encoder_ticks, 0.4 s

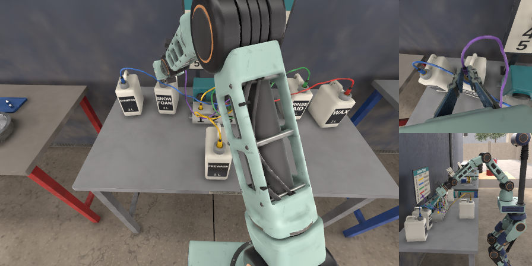R joints -25 36 -1 91 -11 -2 11, 726 320 1010, 74 34 -58, 42 -91 0, 14. Torso joints 317. Base. Camera -2 137 1450, 66 2 -75, 3 -100 0
1762,2462,2039,3089,1923,2022,2174,14,317,0,0,2048

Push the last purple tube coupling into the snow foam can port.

1741,2475,2015,3095,1930,2002,2174,0,317,0,0,2048
